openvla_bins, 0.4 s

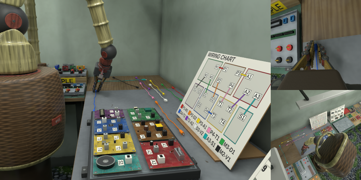R -230 -9 1320, -34 67 66, 94 26 21, 11. Base. Camera 1160, 1 -97 -26

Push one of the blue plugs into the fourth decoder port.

128 96 116 128 128 128 14 128 128 128
